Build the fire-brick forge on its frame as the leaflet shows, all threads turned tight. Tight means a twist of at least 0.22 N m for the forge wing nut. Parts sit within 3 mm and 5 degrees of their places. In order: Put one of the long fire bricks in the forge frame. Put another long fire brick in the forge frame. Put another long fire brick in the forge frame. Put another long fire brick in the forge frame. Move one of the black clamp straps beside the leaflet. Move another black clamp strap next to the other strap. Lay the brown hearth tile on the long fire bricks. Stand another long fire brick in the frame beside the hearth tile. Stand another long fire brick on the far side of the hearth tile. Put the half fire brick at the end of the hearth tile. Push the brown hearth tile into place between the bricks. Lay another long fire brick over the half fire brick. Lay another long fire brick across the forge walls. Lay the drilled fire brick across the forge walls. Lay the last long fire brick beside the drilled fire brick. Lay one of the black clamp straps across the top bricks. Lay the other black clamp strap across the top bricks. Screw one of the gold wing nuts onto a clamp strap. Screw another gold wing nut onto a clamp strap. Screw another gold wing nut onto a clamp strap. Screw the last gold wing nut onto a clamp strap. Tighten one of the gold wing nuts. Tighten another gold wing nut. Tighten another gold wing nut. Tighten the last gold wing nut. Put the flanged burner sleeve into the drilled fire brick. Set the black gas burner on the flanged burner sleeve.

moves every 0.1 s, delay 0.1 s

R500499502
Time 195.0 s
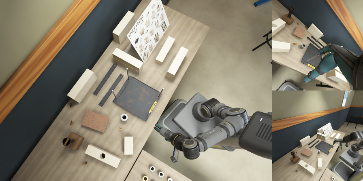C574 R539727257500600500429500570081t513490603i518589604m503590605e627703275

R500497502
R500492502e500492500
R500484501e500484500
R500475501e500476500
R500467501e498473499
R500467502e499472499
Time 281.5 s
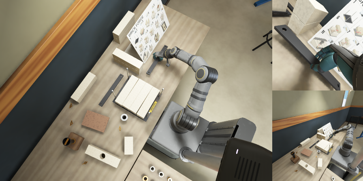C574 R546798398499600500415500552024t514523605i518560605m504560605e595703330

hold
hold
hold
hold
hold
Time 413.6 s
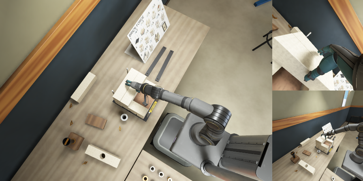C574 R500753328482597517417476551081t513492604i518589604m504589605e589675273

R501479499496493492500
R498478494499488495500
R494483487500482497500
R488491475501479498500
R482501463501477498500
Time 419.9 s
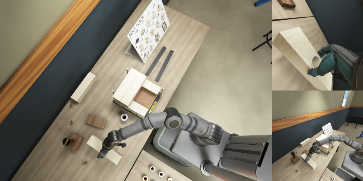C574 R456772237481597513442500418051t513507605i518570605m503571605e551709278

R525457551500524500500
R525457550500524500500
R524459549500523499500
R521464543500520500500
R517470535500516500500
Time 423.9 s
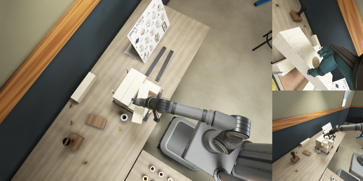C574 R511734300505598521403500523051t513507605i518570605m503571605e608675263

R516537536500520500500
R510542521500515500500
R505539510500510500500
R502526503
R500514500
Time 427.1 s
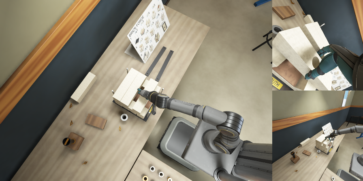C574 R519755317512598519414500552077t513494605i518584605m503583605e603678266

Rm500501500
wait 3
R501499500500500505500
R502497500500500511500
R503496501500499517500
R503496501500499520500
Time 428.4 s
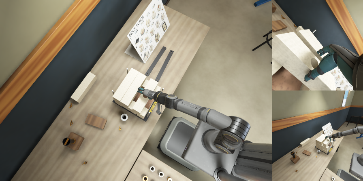C574 R518754317482597519417475550080t513493604i518585605m503586605e606675261

R486500510
R486500510t500502501
R488500509t500503501
R491500506
Rt499505501
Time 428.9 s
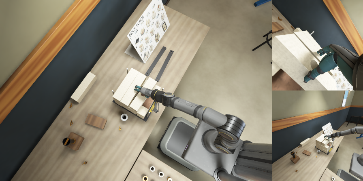C574 R513754320478596519418471550081t513490604i518585605m503586605e602677263

hold
hold
Rt500503501
Rt500503501
hold
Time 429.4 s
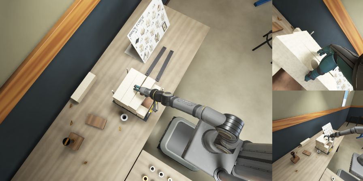C574 R512754321478596519418471550080t512493604i518585605m503586605e602678264

hold
hold
R499501500
hold
Rt501501500
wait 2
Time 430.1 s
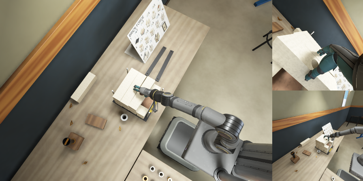C574 R512754321478596519418471550078t512494605i518585605m503586605e601678264

R500498501t501500500
R501493500
R502486500
R500481501
R495480503t500499500
R486485508
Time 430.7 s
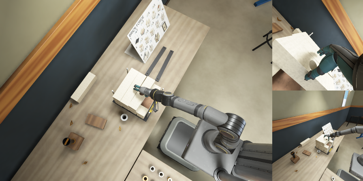C574 R512752321478596519418471550079t513494604i518585605m503586605e604677265

R479492511
R478501511
R482508508
R488511504
R493512500
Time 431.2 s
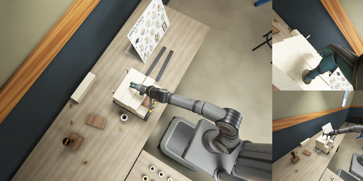C574 R506748324478596519418471550080t513493604i518585605m503586605e602680270

R496508499
R497504498
R498501498
R498500497
hold
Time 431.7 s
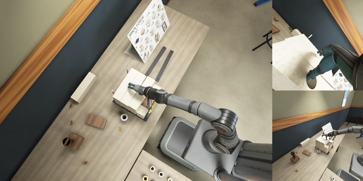C574 R503752324478596519418471550080t513493604i518585605m503586605e599681270

hold
hold
R500500500
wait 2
Rt501495499i500504499m500504500
hold
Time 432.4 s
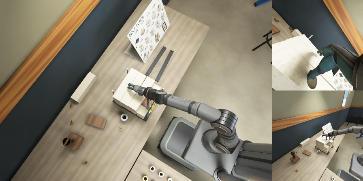C574 R503752323478596519418471550080t512493604i518585605m503586605e598681269

Rt501495498
hold
R501498501t501497499
R502494502
R501489503499500498500t502498500
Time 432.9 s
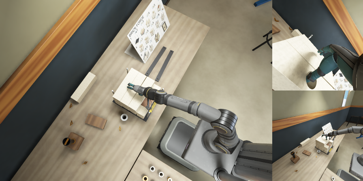C574 R503752323478596519418471550081t513489603i518589604m503589605e598681269

R500482503497500494500t501499500
R497475501495500492500
R494469498495500493500t499502501e508504517
R483470491496500494500e496508512
R468477483496500494500
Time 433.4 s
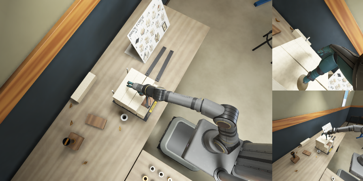C574 R503745324484598516417479551081t514488603i518589604m503589605e602682274

R458486479496500493500
R457493479496500494500
R468497483497501495500
R482499490
hold
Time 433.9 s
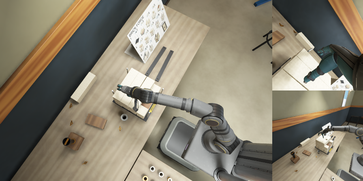C574 R488739316493599510415489552081t513489603i518589604m503589605e591689277

R498500499
hold
hold
hold
B506500500
B517500500
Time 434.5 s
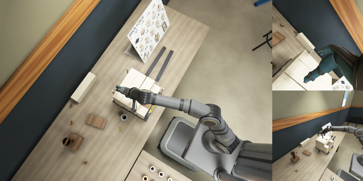C574 R487739315494599510415490552081t513489603i518589604m503589605e589691277

B531501500
B542501500
B552501501
B559501501
B565501501
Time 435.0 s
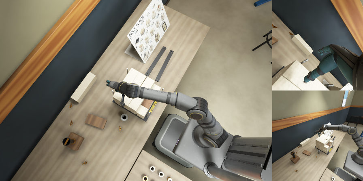C574 R470738325494599510415489552081t513489603i518589604m503589605e575691285

B568501500
B568501501
B566501501
B561501501
B554501500
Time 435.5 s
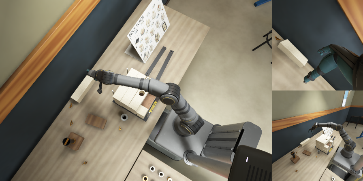C574 R440739342494599510415490552081t513489603i518589604m503589605e545691302

B544501500
B533500500
B520500500
B508500500
hold
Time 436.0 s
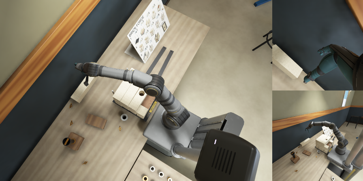C574 R424739351494599510415490552081t513489603i518589604m503589605e527691312

hold
hold
hold
hold
hold
R494515497499500499500
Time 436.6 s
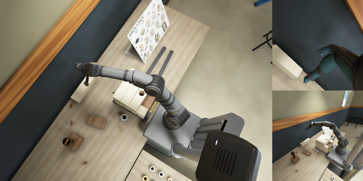C574 R425739350494599510415490552081t513489603i518589604m503589605e527691313

R488531494499500498500
R480550490498500497500
R476560488498500496500
R474566487498500496500
R474568487498500496500
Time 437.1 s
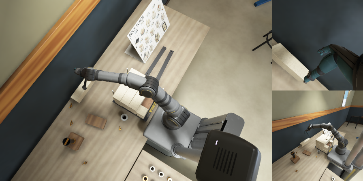C574 R419754347497600508415494552081t513489603i518589604m503589605e520697313

R475568487498500496500
R478566488498500496500
R484559492
R491549495
R496531498
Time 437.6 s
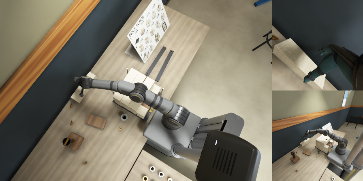C574 R410778343503600505415500552081t513489603i518589604m503589605e508716311

R499516499
hold
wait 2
R501499501
hold
hold
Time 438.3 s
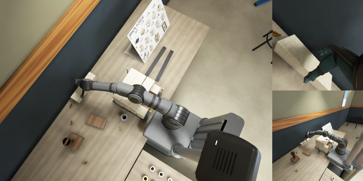C574 R409786342503600505415500552081t513489603i518589604m503589605e506721310

R501505501499501500500t500505501i500495501m500495500
R501511501t500510501i500489501m500489500
R501515501t500511501i500489501m500488500
R501514501t500513500i500489500m500488500
R501510501t499512500i500489500m500488500
Rt500503500i500499500m500499500
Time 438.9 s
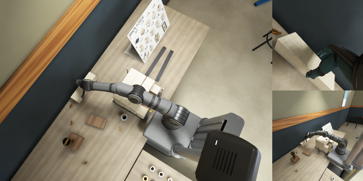C574 R409790342503600504415500553062t513502605i518576606m503577605e506723310

Rt500511500i500494500m500497499
Rt501522498i499487499m500494499
Rt502529495i499481498m500490498
hold
Rt502530493i500478497m500487498
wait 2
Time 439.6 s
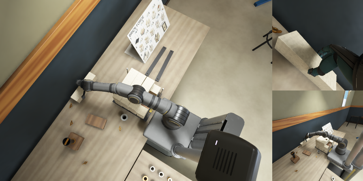C574 R409791343503600504415500553051t513509605i518572605m503573605e505724310

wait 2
R501490500t502528494i499480497m500489498
R501480500t502527495i499482498m500489499
R505463497t502526496m500490499
R510449493t501525496i500483498e516460503
R516437488501500501500t501524496i500484498
R521434484t501524496m501491498
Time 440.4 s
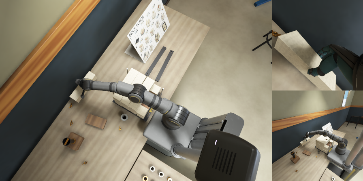C574 R410783342503600504415500553051t513508605i518572605m503572605e507717310

R524433482m501491499
R525434480500499501500t501525495
R526434480
R526434480
R526435479t501527495i499483498m500490498
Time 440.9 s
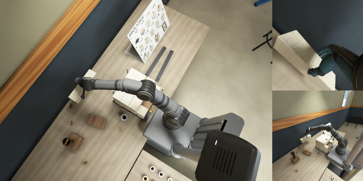C574 R419758335501600505415498553051t513508604i518571605m504572606e518696308

R526435479500500501500
R525436479
R525439481501500501500t501526495
R522447483
R518456487t501525496i499484498m500491498
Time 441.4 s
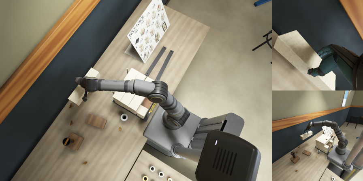C574 R429733326500600506415497552051t513508604i518571605m504572605e530683302

R512471492
R506484496
hold
hold
hold
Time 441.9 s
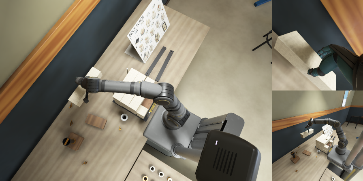C574 R433722323500600506415497552051t513508604i517571605m503572605e535679299

hold
hold
hold
R501498501
hold
hold
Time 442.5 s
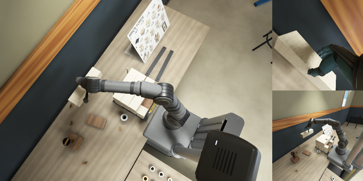C574 R433722323500600506415497552051t513508604i517571605m503572605e535679299

B498499500
B491495500
R502497501 B482490500
B472484500
B463479500
R503497500 B456474500
